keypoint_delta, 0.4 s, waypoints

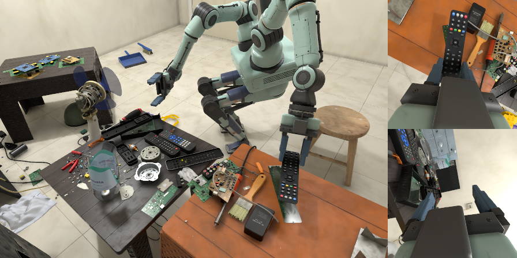R -200 540 927, -34 -6 -94, 2 -100 6, 94. L 251 522 499, -19 85 -50, -94 -1 34, 45. Camera 1091, -3 63 78, 100 5 0

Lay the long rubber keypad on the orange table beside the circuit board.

R500500500500500500500500500 L543550452526501480524500506
